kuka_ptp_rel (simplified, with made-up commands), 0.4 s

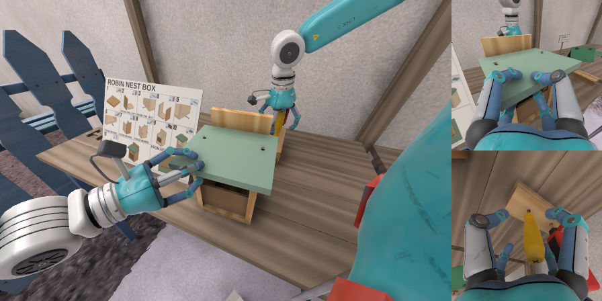R joints 53 86 -82 109 -107 65 -63, 362 -489 1007, 0 -19 -98, 26 -95 18, 78, tips 0 -45 123, 46 0 123, 0 46 123, -45 0 123. L joints 65 15 -107 78 -127 -36 -33, 334 -155 1046, -11 -99 -2, -71 7 70, 17, tips 0 17 121, 19 0 122, 0 -13 123, -13 0 122. Torso joints 642. Base. Head -42 38. Camera 140 -58 1248, 59 -53 -62, -67 -74 0

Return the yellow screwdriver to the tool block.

R: PTP_REL {A1 3.38, A2 6.70, A3 3.11, A4 5.74, A5 5.11, A6 4.74, A7 -2.06}
R: GRIP(77.9)
L: GRIP(2.1)
